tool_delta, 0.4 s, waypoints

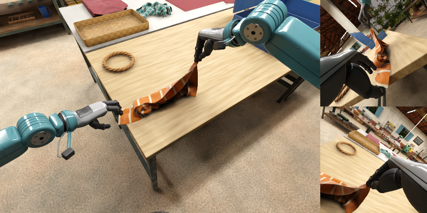R 132 324 461, -19 97 11, -34 -17 92, 0, tips 11 49 122, 22 46 124, 3 50 127. L -169 473 311, 33 89 32, -64 46 -61, 49, tips 15 -15 124, 21 -79 125, 4 -79 125. Base. Head 0 52. Camera 516, 0 79 61, 100 0 0

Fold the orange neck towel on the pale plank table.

R500500500500500501501t510534479i496475484m502483489 L500503500500500500499t500500500i500500500m500500500 B500500500
